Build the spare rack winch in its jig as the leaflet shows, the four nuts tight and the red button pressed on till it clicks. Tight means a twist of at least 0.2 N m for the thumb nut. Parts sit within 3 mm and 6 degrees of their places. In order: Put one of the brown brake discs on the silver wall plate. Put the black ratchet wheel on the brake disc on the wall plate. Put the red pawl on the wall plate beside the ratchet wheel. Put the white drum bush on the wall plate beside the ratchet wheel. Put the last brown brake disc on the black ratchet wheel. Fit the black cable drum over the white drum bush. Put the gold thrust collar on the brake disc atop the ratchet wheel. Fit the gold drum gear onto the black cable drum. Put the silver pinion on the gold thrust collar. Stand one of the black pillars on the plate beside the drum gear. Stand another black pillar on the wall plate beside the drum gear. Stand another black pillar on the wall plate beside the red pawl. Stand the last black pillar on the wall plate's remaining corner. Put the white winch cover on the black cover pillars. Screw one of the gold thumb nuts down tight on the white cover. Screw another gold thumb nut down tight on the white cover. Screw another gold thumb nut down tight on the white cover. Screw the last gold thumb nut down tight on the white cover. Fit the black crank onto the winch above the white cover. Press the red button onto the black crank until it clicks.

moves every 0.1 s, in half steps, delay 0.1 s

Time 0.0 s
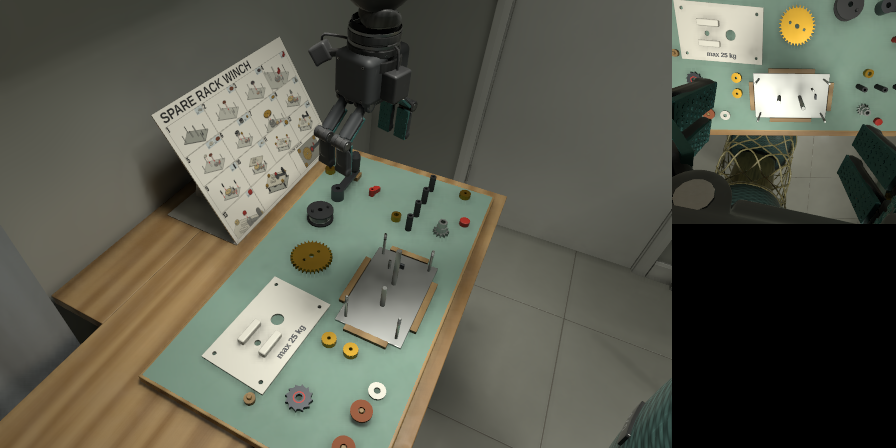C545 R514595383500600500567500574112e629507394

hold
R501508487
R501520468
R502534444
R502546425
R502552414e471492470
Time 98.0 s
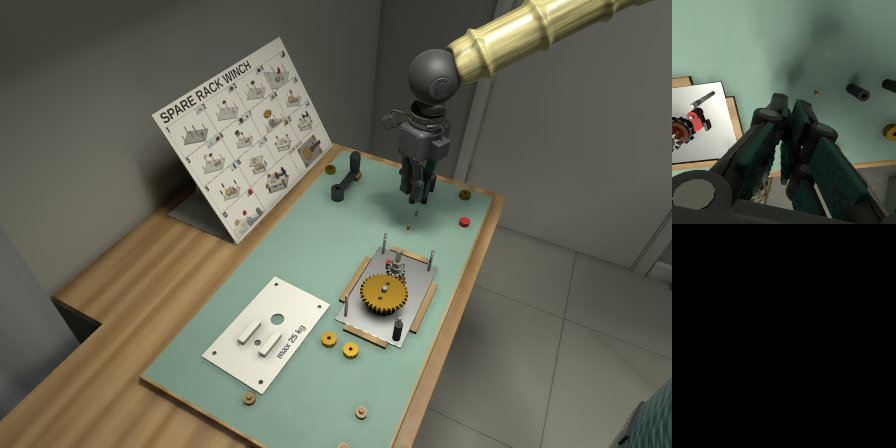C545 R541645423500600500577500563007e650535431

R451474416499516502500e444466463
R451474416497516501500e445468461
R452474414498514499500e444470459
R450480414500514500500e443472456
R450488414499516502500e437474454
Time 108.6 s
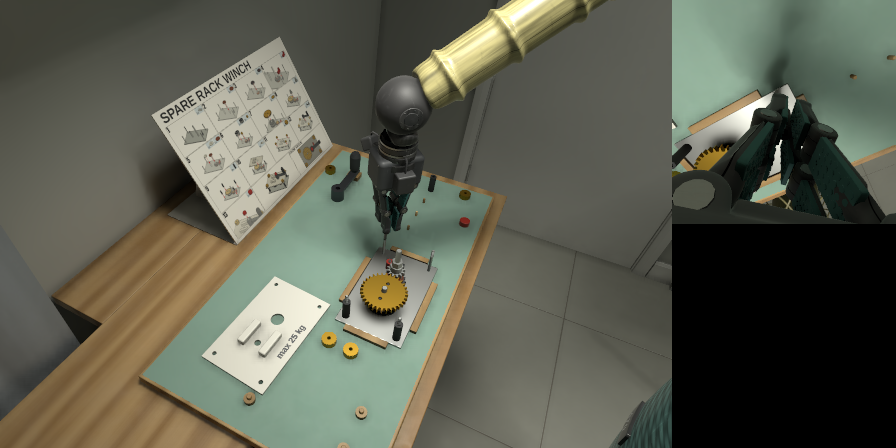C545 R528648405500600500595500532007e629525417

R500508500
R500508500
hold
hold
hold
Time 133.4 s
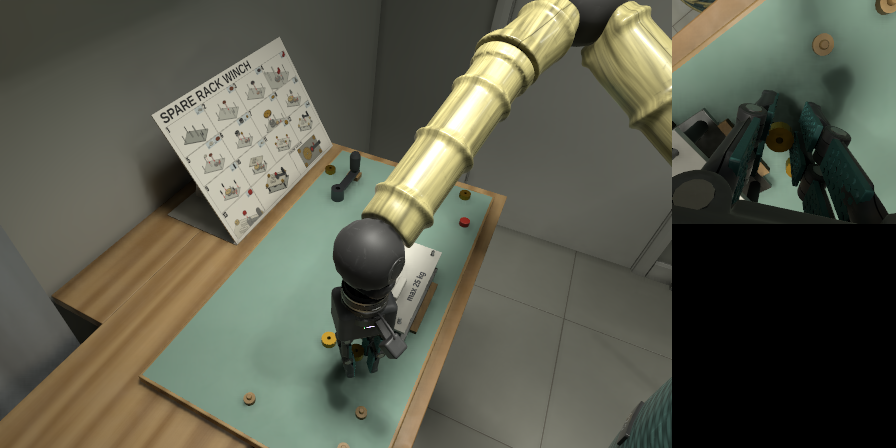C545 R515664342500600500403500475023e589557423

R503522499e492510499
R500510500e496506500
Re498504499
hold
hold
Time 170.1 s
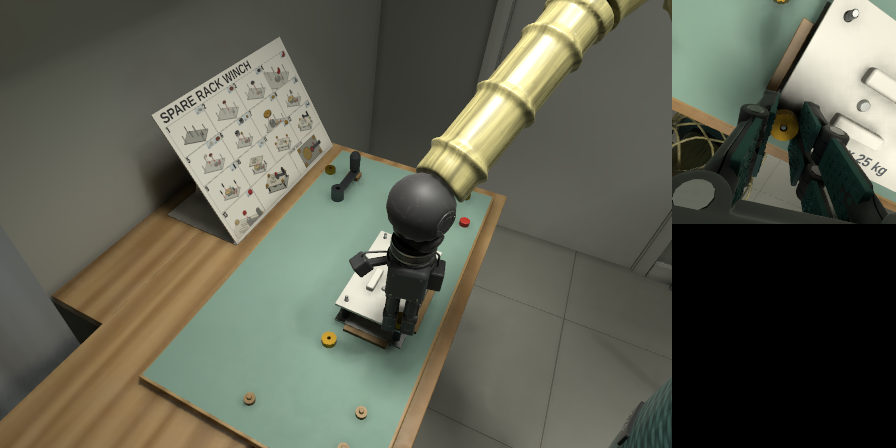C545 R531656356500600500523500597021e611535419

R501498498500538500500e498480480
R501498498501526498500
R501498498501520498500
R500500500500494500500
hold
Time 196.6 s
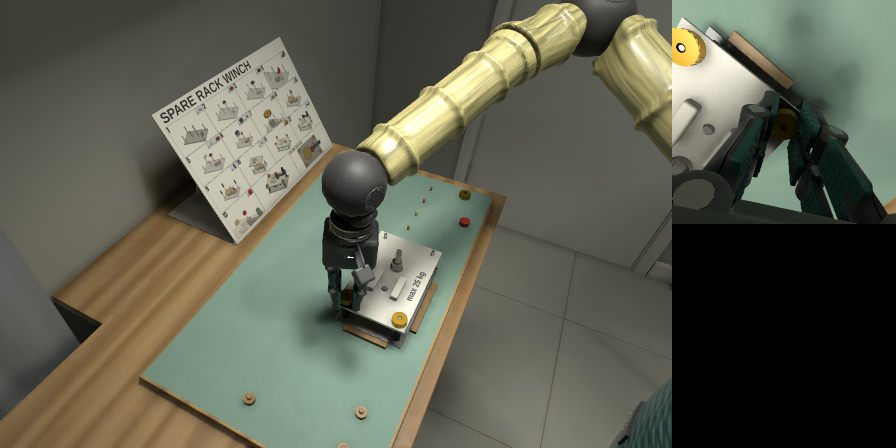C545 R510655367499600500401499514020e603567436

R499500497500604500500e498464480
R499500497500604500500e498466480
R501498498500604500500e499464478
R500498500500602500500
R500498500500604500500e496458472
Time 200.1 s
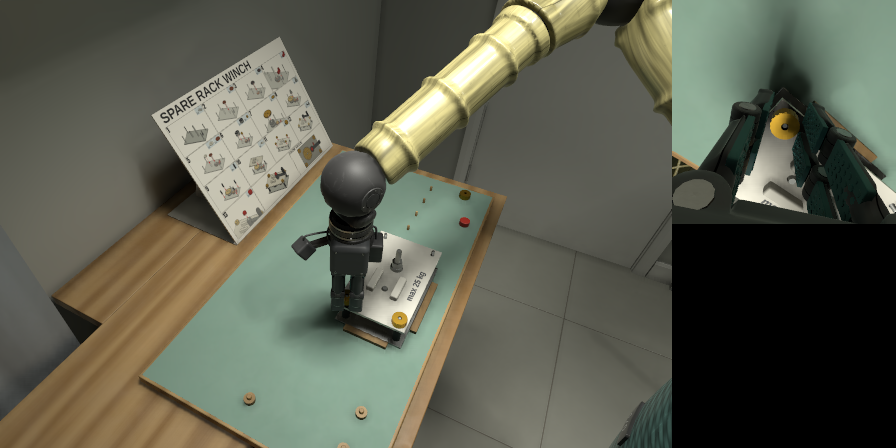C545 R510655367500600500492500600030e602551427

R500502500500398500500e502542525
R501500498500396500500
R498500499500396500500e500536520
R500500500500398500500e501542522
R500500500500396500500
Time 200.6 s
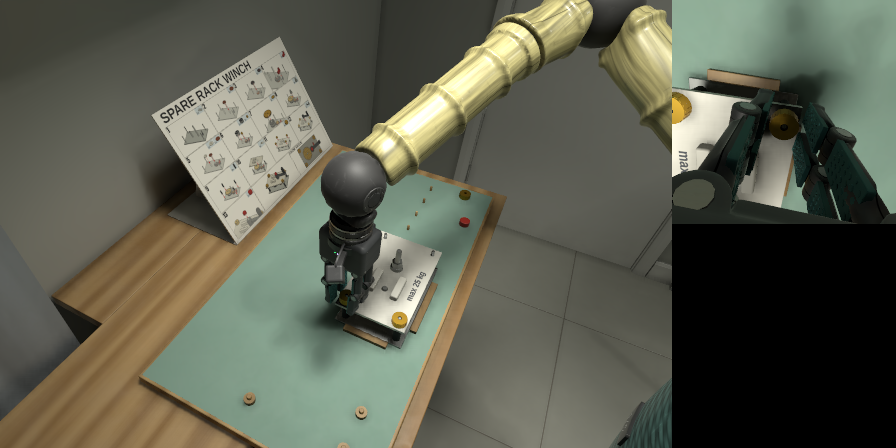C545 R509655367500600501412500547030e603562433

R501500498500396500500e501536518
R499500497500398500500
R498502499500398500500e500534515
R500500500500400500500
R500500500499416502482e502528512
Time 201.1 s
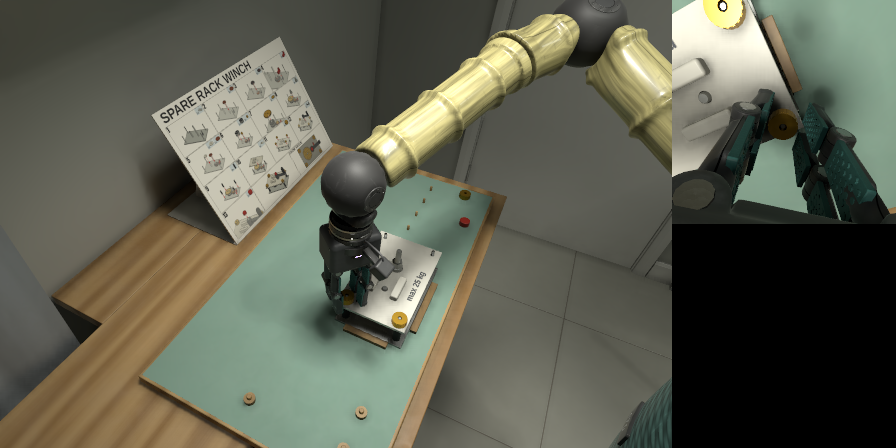C545 R509655367500600500412500452030e603572438

R501500498500456500500
R500502500500488500500
hold
R500500500500516500500
R500500500500556500500e500484494
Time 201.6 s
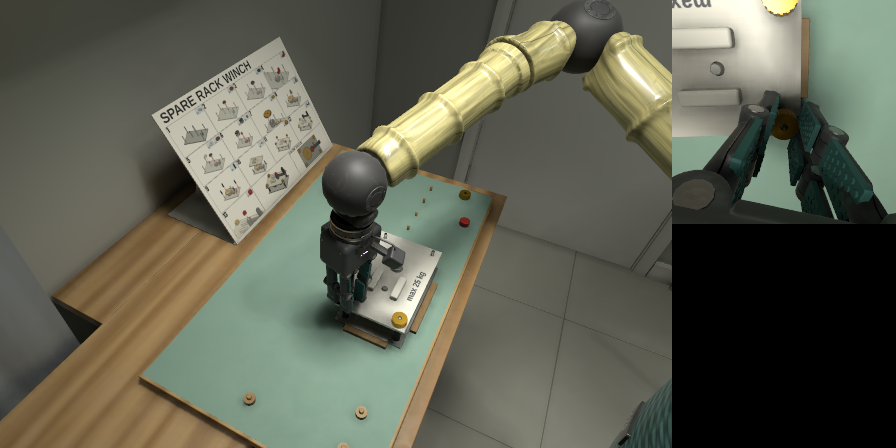C545 R510655367499600500430500429020e603576439

R501500498500588500500
R501500498500600500500e499470487
R500500500500602500500
R500500500500602500500e498468484
R500500500500604500500e498470484
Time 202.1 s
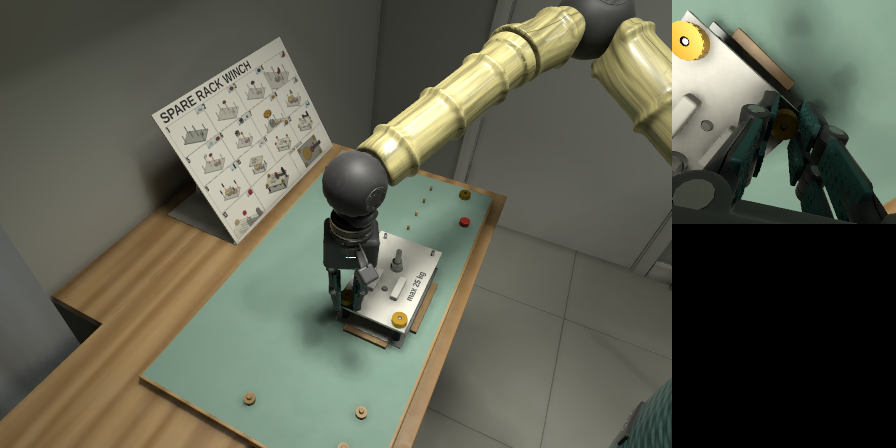C545 R510656367499600500400499508020e603568436

R500500500501604498500e497466481
R500500500501604498500e496462479
R499500497500604500500e495460476
R501500498500604500500e497460477
R500500500501604498500e496460474
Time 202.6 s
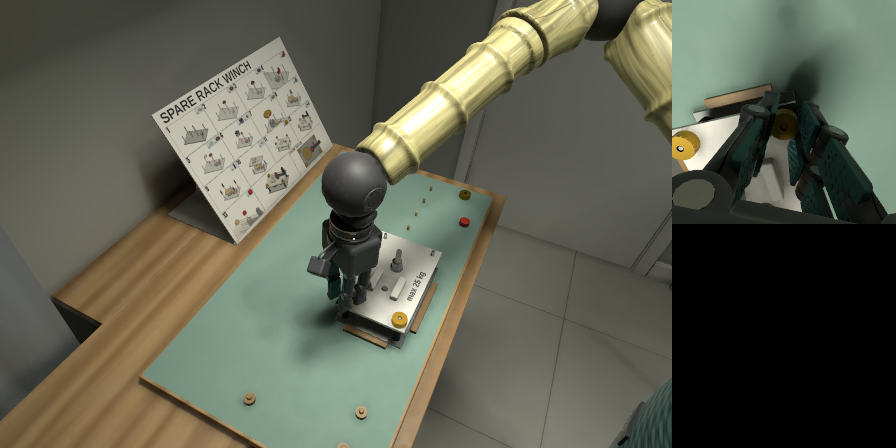C545 R510656367500600500453500588020e603559431

R500498500501602498500e494458469
R500498500500604500500e496456468
R501498498500604500500e497454466
R501498498500606500500e495452461
R501498498501608498500e494450458
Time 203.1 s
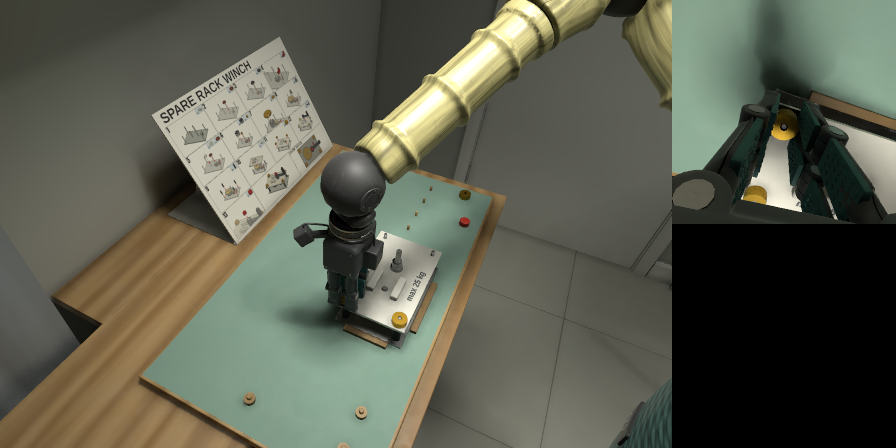C545 R510656367500600500540500592020e602547423

R501498498501608498500e492450453
R501498498501610498500e492448447
R501498498503612499500e491444440
R501498498503614499500
R501498498500610500500e488444430
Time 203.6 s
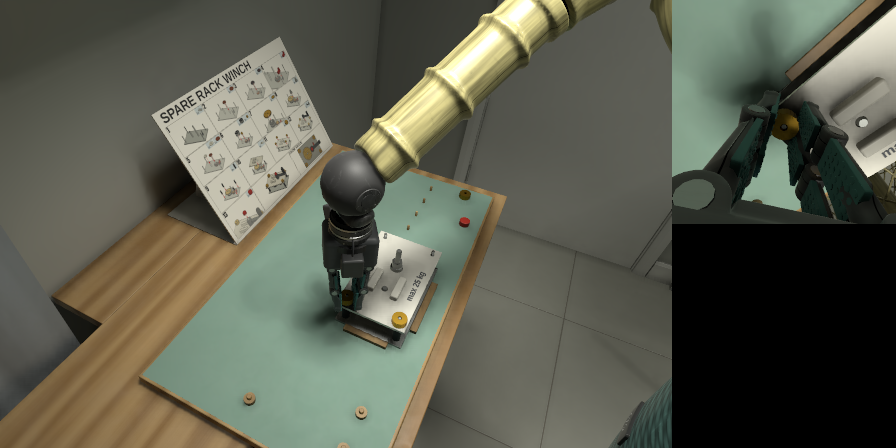C545 R510656367500600499600500499020e600533410

R500498500500574500500
R500498500503528499500
hold
R500498500500500500500
R500498500500500500510
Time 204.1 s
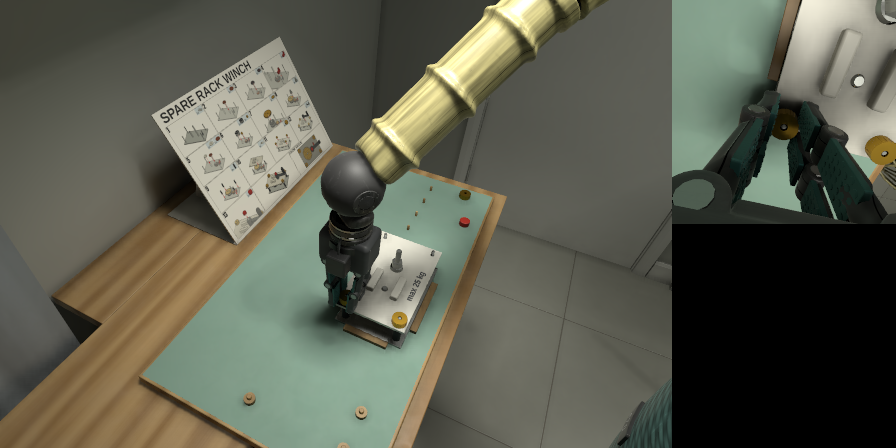C545 R510656367500600500590500456020e598524399

hold
hold
hold
R501498498500496500500
R499500497500460500500e506524533
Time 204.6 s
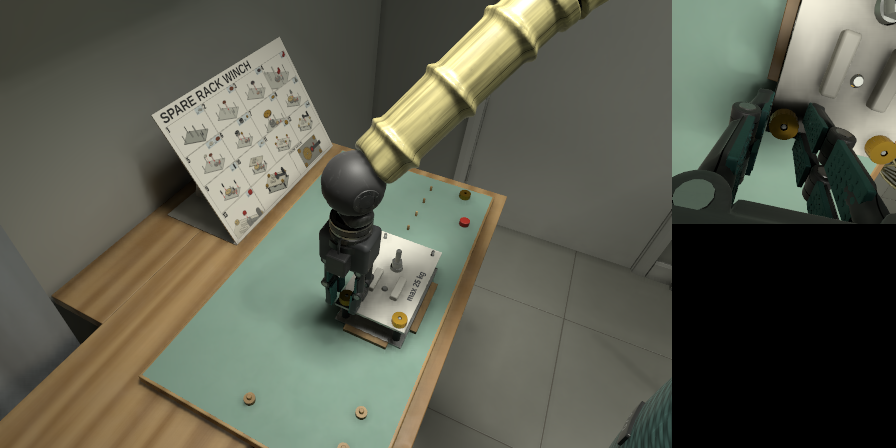C545 R510656367500600500590500456030e598524399

R500500500500414500500
R501502503500392500500e510556569
R500502500500388500500
R499502497501388498500e505558559
R499500497501390498500
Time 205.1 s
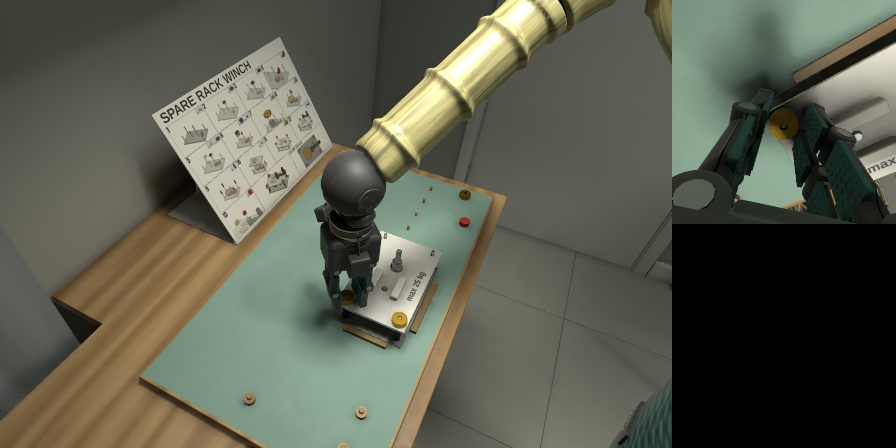C545 R510656367500600500592500540030e601535413

R500500500500392500500e506552546
R500500500500392500500
R500502500500394500500e503550538
R500502500500396500500
R500502500500396500500e504546532
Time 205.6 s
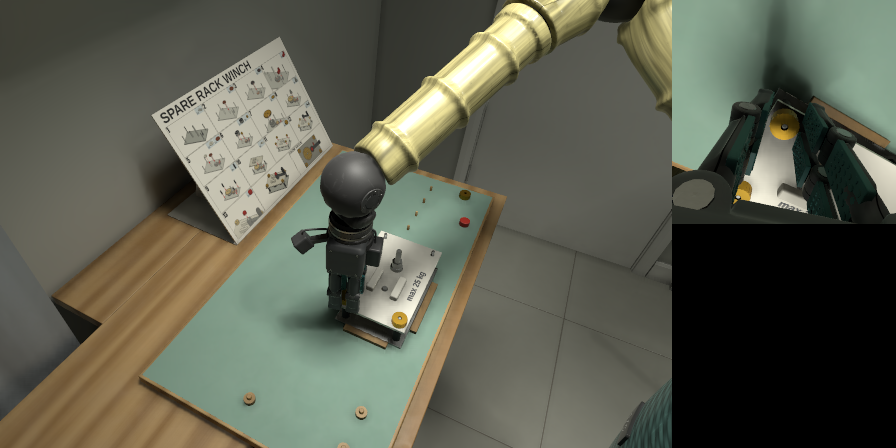C545 R510655367500600501521499598030e602549425

R501500498500396500500
R500500500500398500500e502542525
R500500500500398500500
R500500500500396500500e501540522
R501500498500396500500
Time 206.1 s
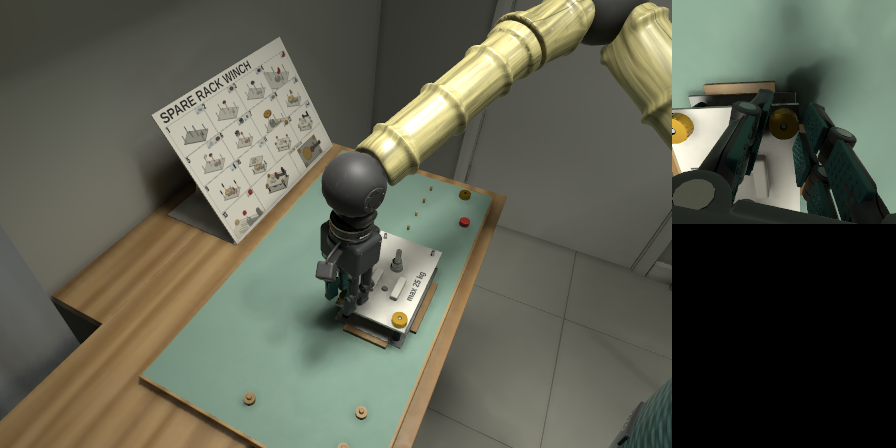C545 R510656367500600501423499564030e603561433

R499502497500398500500e499538517
R498500499500398500500e499540517
R500500500500396500500
R500500500500398500500e501532513
R501500498500400500500
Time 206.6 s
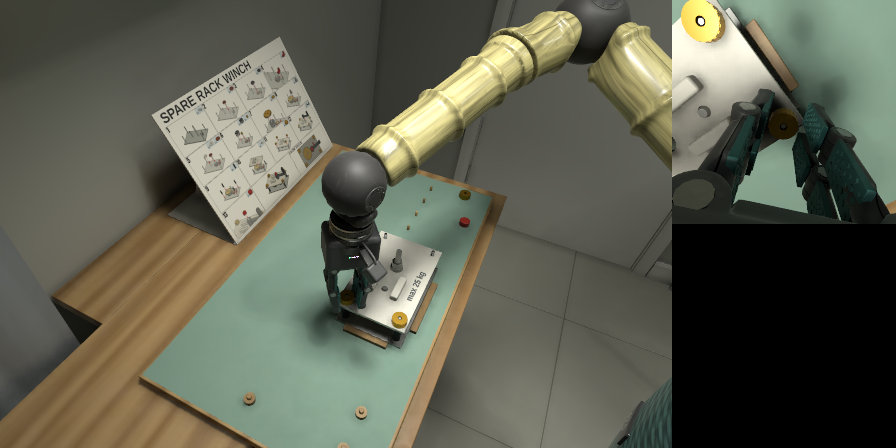C545 R509656367499600500405499470030e603571437

R500502500500416500482e500528511
R500500500500456500500
hold
hold
R501500498500516500500
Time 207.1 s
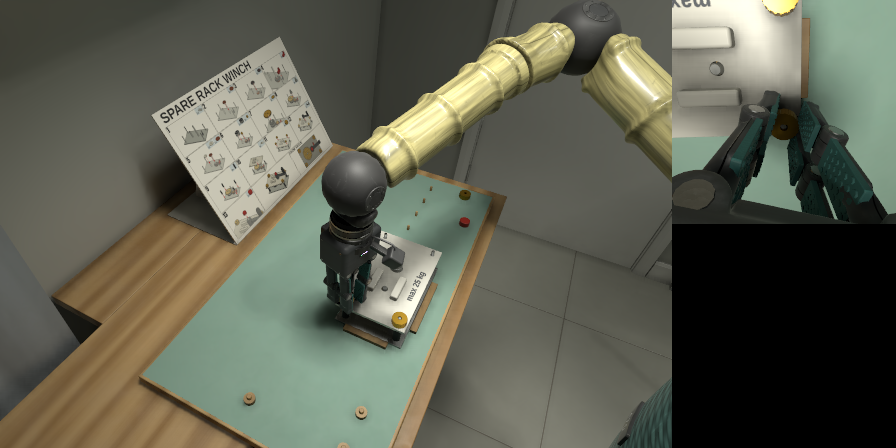C545 R510656367499600500430499429020e603576440

R501500498500556500500e500482494
R501500498500590500500e500474489
R501500498500600500500e499470487
R501500498500602500500e499468487
R501500498500602500500e497470486
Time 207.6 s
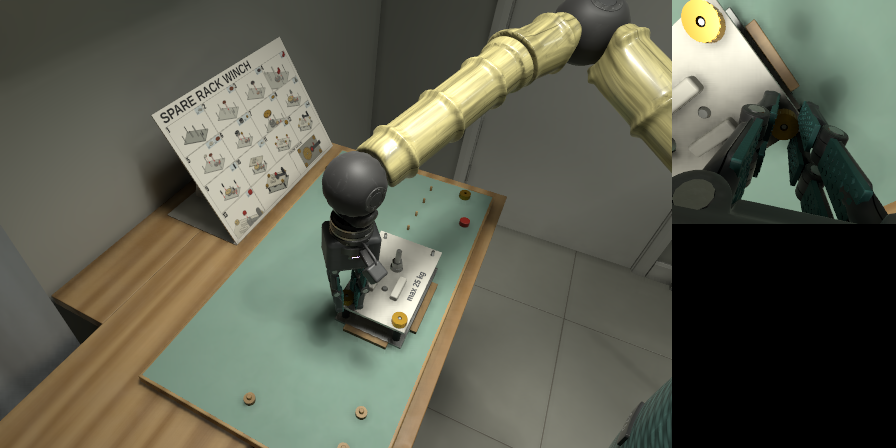C545 R510656367499600500401499489020e603571438

R498500499500602500500
R498500499500600500500e497464481
R498500499501600498500e497466481
R500498500501602498500e496464479
R500498500500602500500
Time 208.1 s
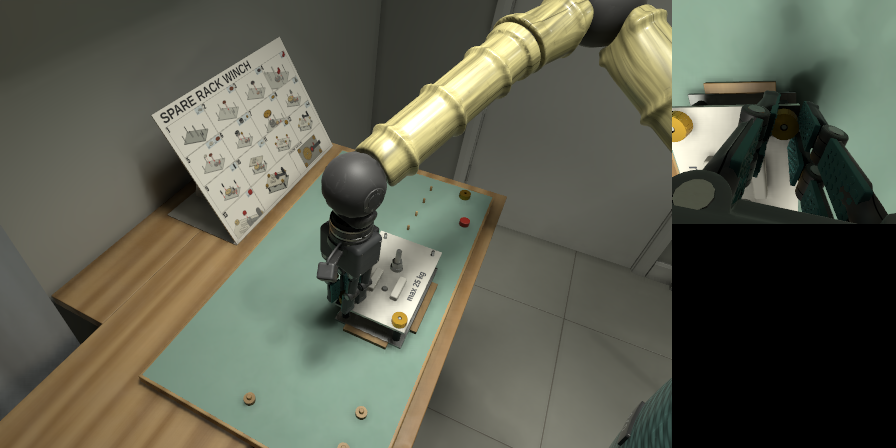C545 R510656367500600500435500576020e603562433

R501498498500604500500e498460475
R501498498500604500500
R501498498500584500500e496466474
R500498500501560498500
R500498500501548498500e495480485
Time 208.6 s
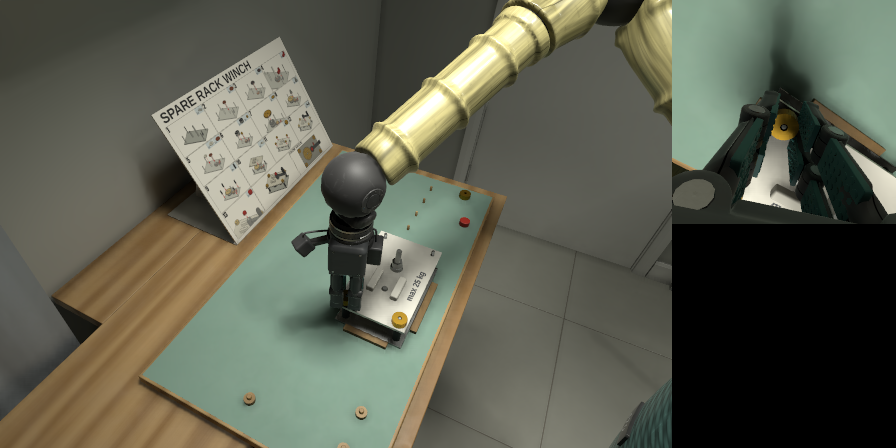C545 R510656367500600500519500598020e602551427

R500498500500546500500
R501498498502546501500e496480483
R501498498503544499500
R500498500501544498500
R500498500500546500500e499480482
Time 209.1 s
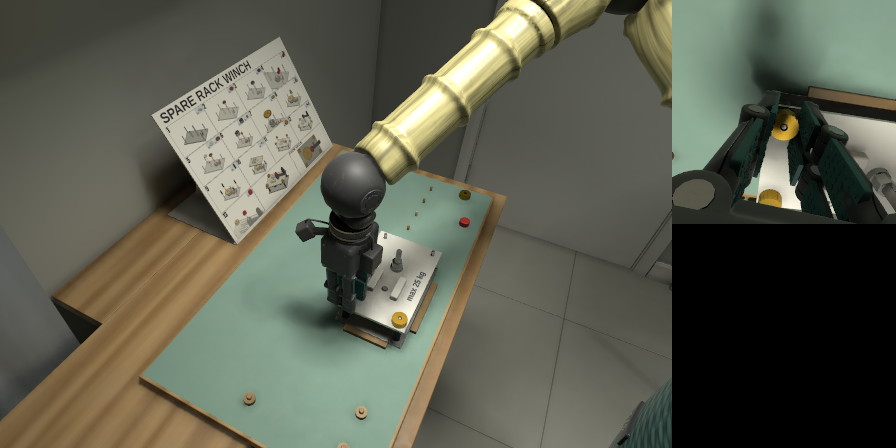C545 R510656367500600500559500581020e602546422

R501498498500546500500
R501498498500544500500
R501498498500544500500e497480481
R500498500500546500500
R500498500500538500500
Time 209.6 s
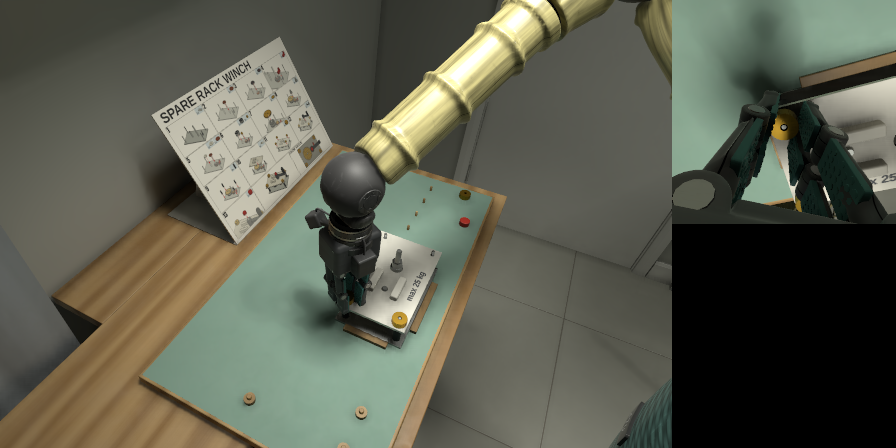C545 R510656367500600500587500549020e601540417

R500500500500494500500e501504503
Re502510512
hold
hold
R501500498500500500490
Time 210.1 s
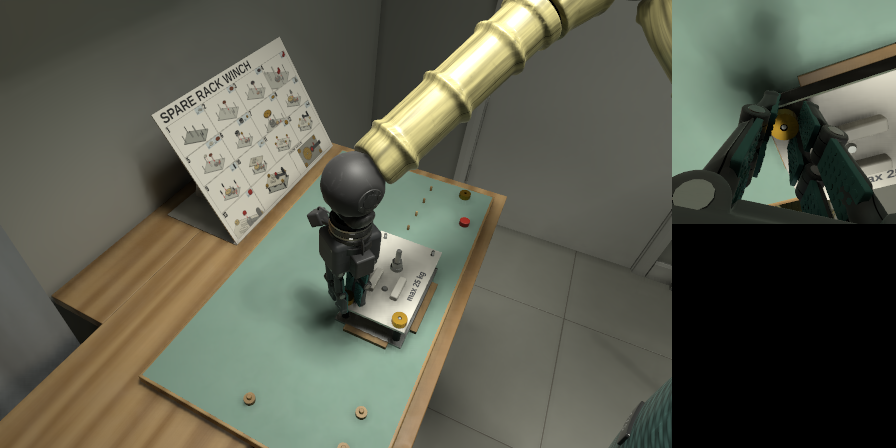C545 R510656367500600500588500548020e601539417

R501500498500500500510
hold
hold
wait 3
R500500500500500500482
hold
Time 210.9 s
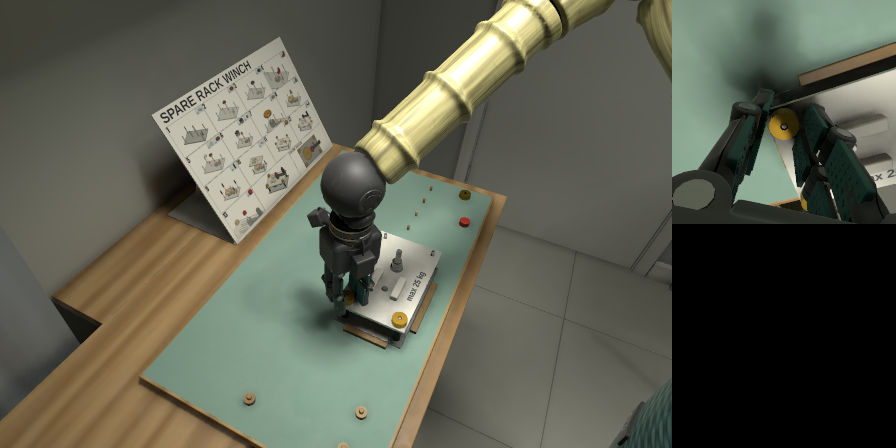C545 R510656367500600500588500548030e601539416

hold
R500498500
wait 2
R500498500500502500500
R500498500500506500500
R500498500500512500500
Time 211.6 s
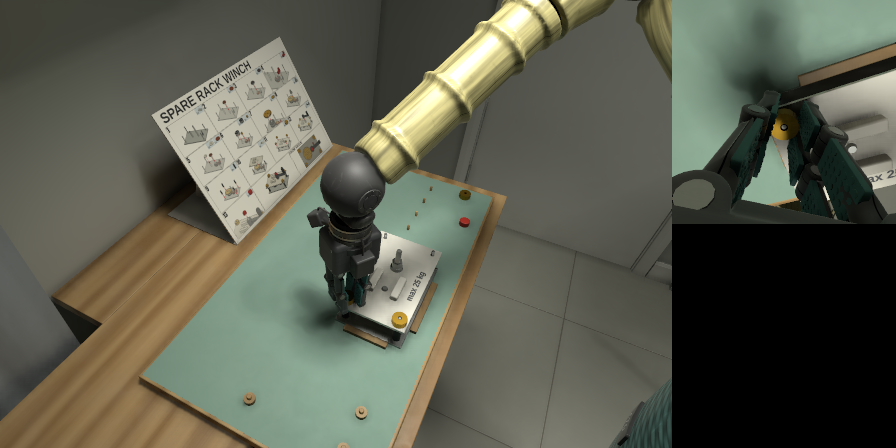C545 R510656367500600500588500548020e601539417

R500498500500514500500
R500498500500512500500
hold
hold
hold
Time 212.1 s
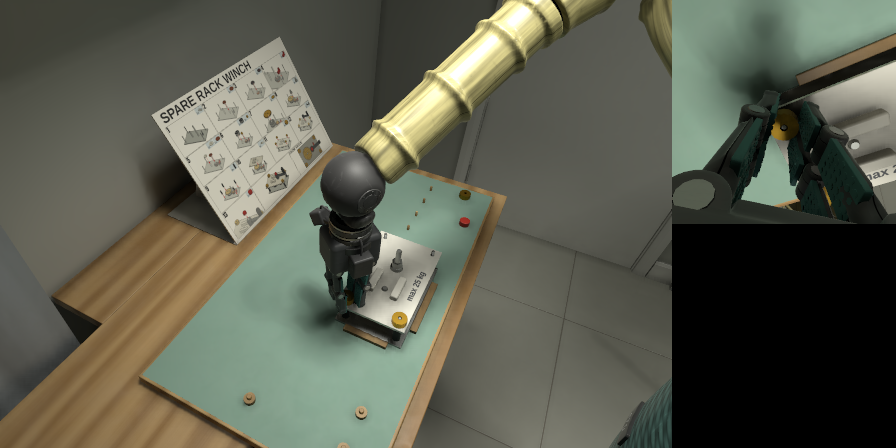C545 R510656367500600499591500541020e601538415

hold
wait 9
R500498500502502501510
hold
hold
hold
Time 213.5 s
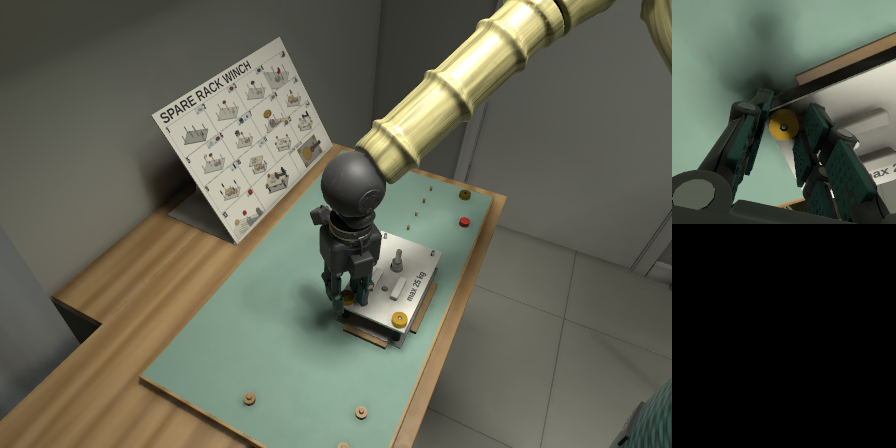C545 R510656367500600500591500540030e601537415

hold
hold
R500476500e511498505
R501456509500496500500
R499460543500486500500
R495476578500476500504
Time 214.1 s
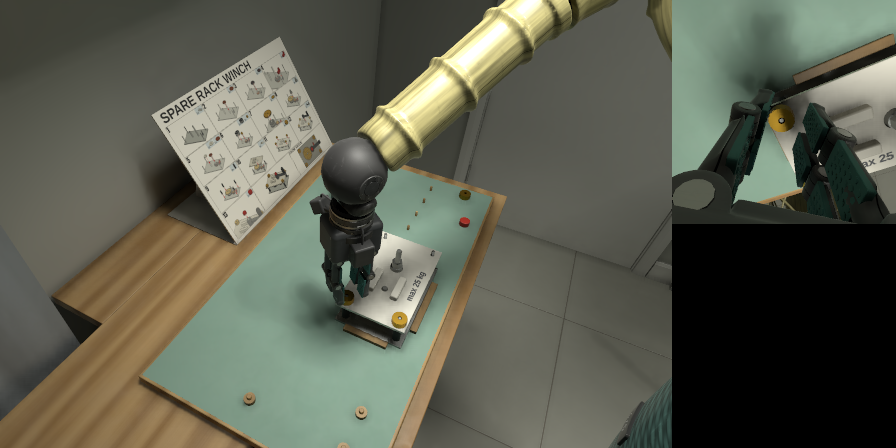C545 R510650369500600500590500543030e604536416

R490490600500468500500e537538551
R490496605501466498505e534546553
R491498603501466498500e531542546
R491498603500466500500e529538540
R493498603502466501503e526538537
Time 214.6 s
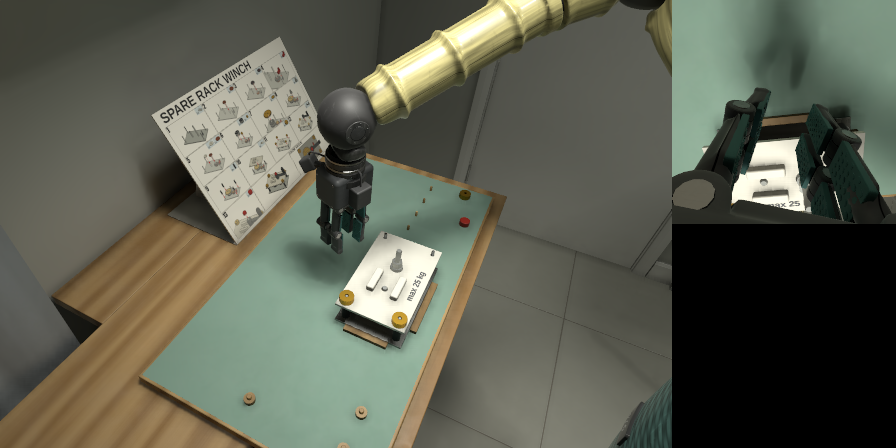C545 R507647396500600500573500568037e613546428

R492498605502466501505e523538534
R491500603502468501500e518538529
R491498603502468501500e515536526
R491498603502466501500e510536524
R491498603502466501505e507534520
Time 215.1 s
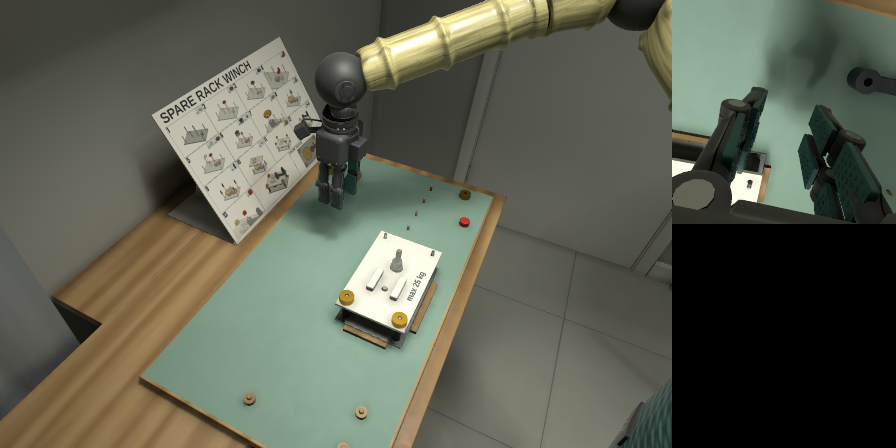C545 R505647423500600500551500586042e619557438

R491498603502466501500e503534519
R491498603502466501500e500532515
R491498603502466501500e495532513
R491498603502468501504e489532511
R491498598503468499500e485534509
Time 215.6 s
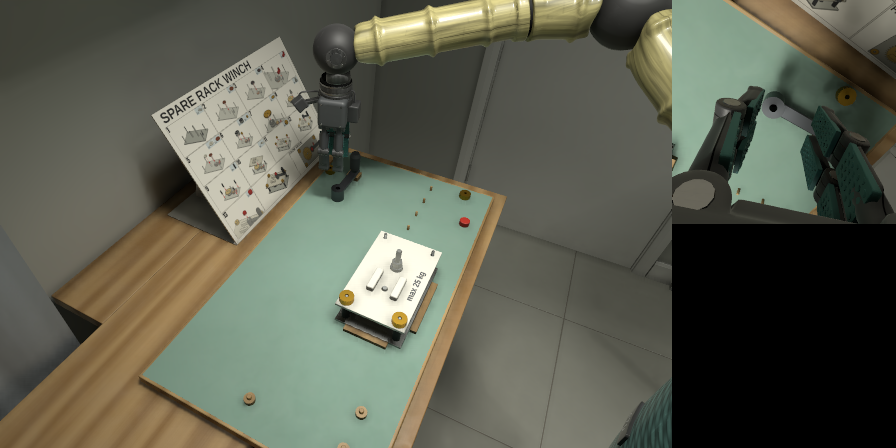C545 R502646455500600499517501599050e620566443

R491502587502470501500
R494512560502480501500
R497518533502490501500
R497512512
hold
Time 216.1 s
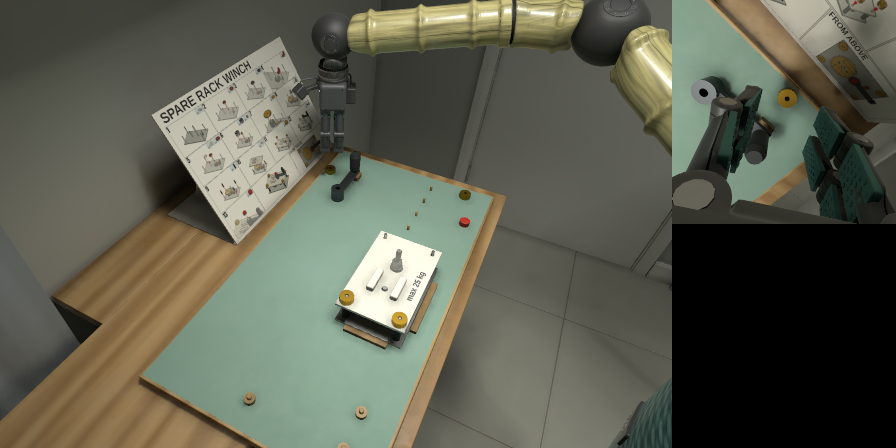C545 R500649473500600499497501600051e616574445

hold
hold
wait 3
R499498497
hold
hold
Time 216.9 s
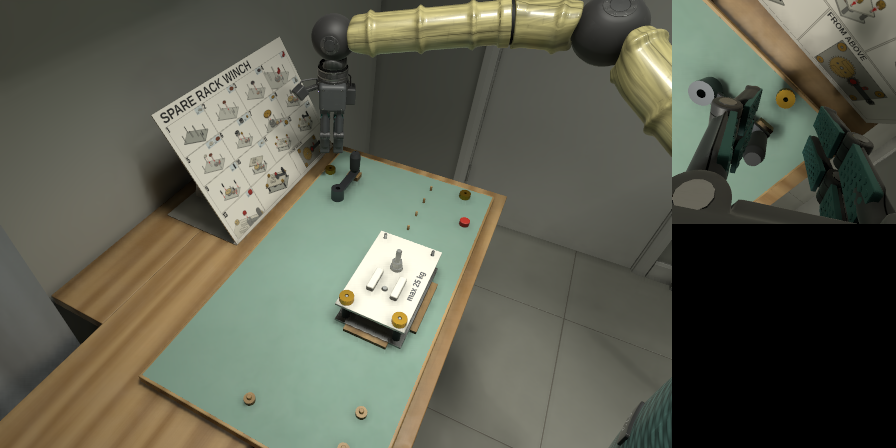C545 R500649472500600500497500600051e616574445

R498500499
R498510499501500498486
R497530501
R497544503
R499550502e497526507
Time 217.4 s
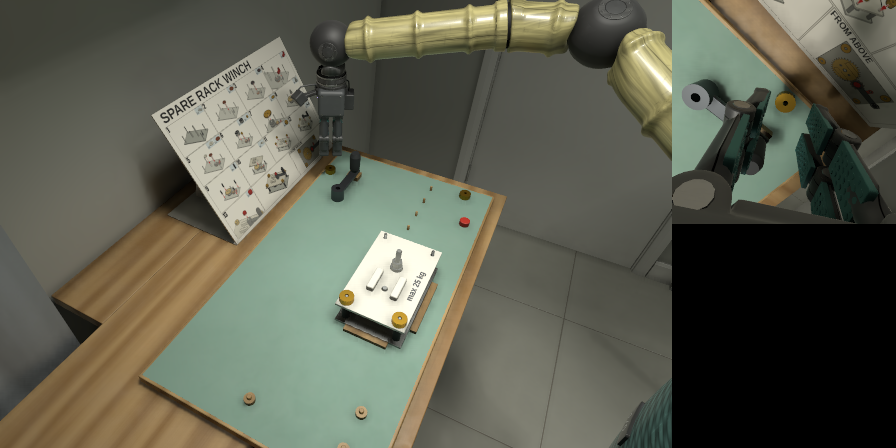C545 R500652473500600500497500600036e615575444

R500552500e499528508
R500554500e497528507
R499544497
R501534498
R500518500
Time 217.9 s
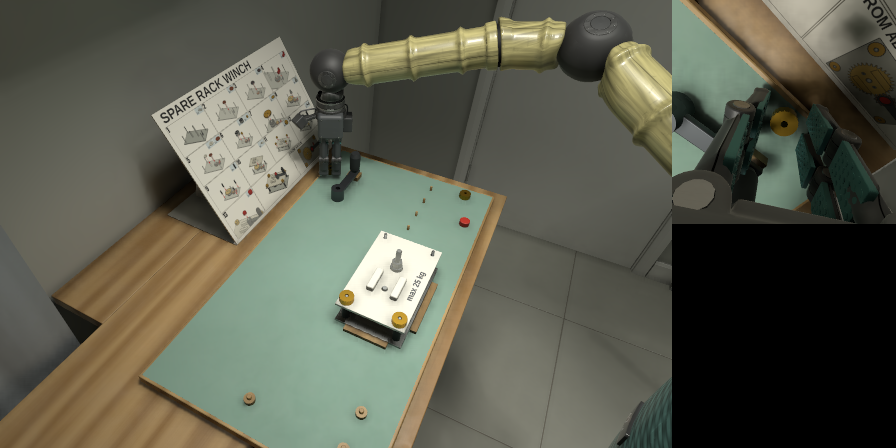C545 R500667473501600500497500600037e613582446

hold
hold
R501498498500500500475
hold
hold
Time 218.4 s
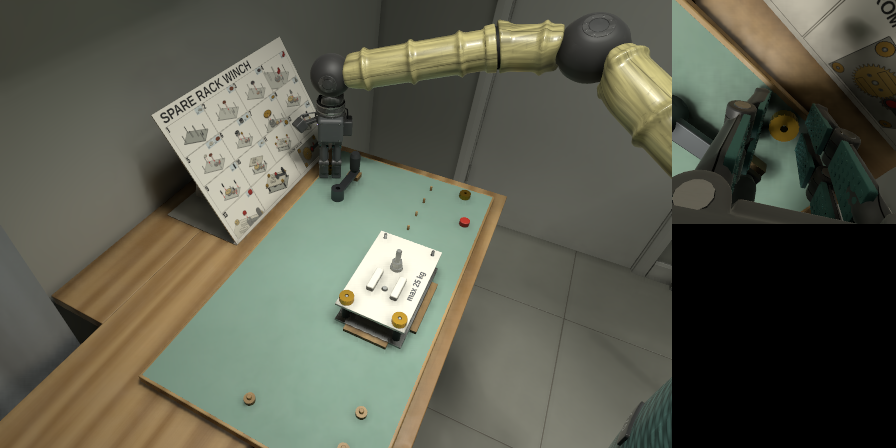C545 R500669473500600500497500600029e613583446

hold
hold
hold
R498478499
R498452499
R499422497e509468493
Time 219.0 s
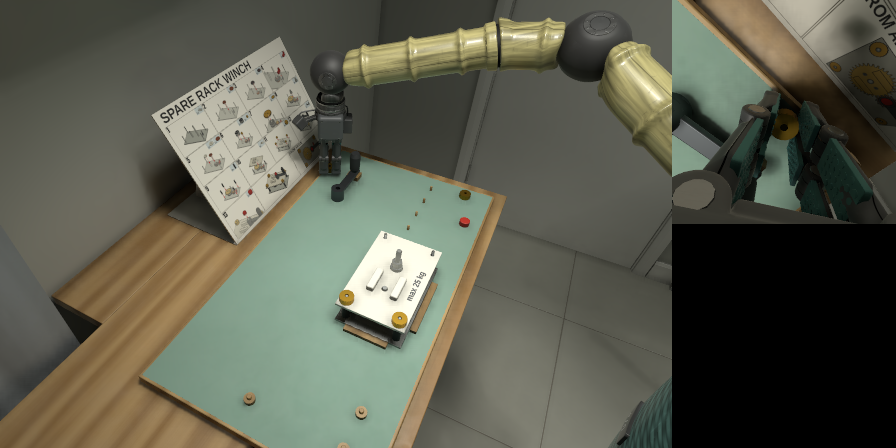C545 R500666473500600500497500600020e613582446

R502410494500496500500e512464492
R508422482500476500500e519466495
R514446462500454500500e528476501
R520474448500438500500e532488507
R525496441498428499500e535498510
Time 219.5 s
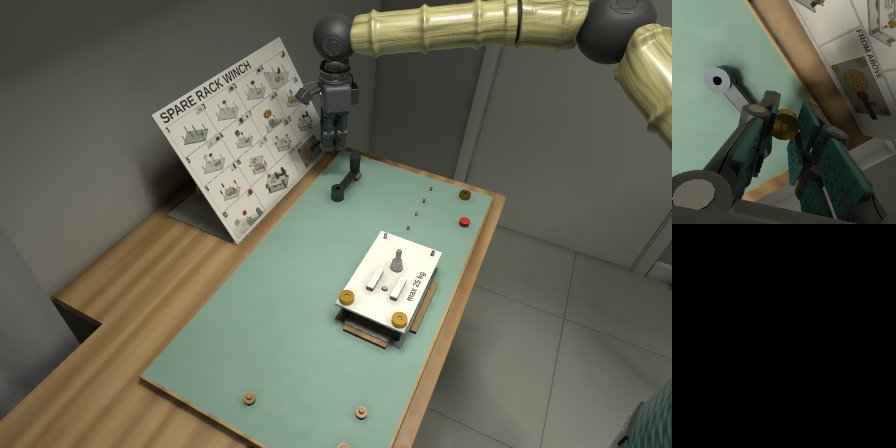C545 R502647467500600501473499596020e618574445

R526506439498424499500e532502511
R525506437498424499500e530504511
R525502437498426499500e528506510
R524502438500424500500e527506509
R524502438500424500500e525508508
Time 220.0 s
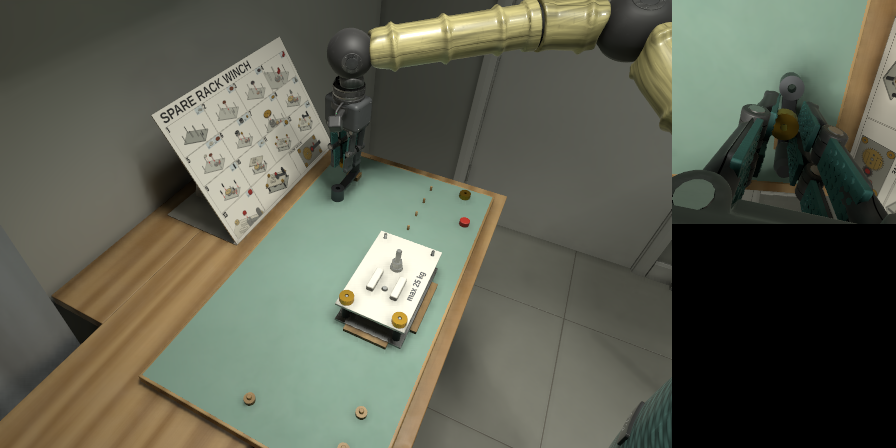C545 R509648450499600500416499554020e627574448

R527502437498424499500e523508508
R525502437498424499500e519506506
R524500438498424499500e517506505
R524500438499424497500e515510506
R524500438498426499500e513510505
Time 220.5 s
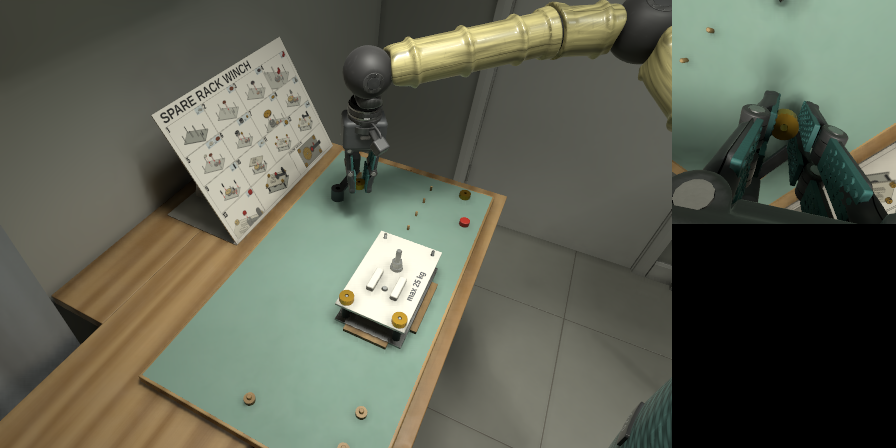C545 R516648433499600500402499483020e634575450

R524502438500424500500e513508505
R524502438500424500500e511508505
R524502438498426499500e509508504
R524502438498426499500e507506503
R523502440498428499500e503508503
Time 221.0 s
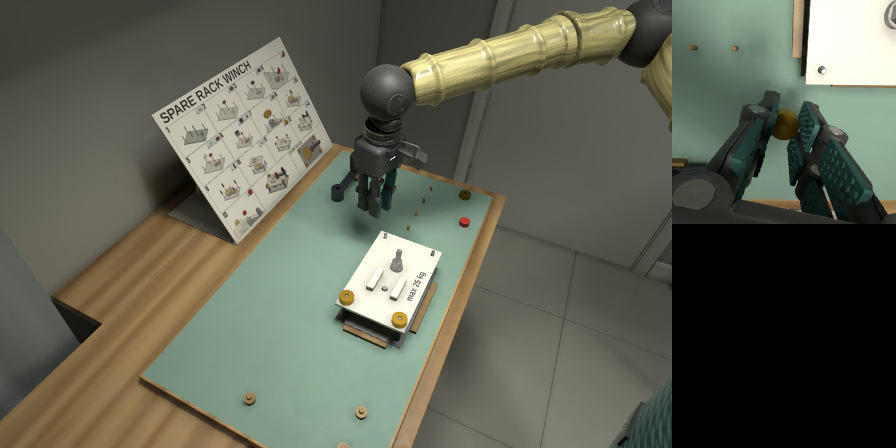C545 R523649418499600500433500426020e637577451

R521504446498436499500e501508503
R515510461498452499500e498514504
R510514476500470500500
R505512489500486500500
hold
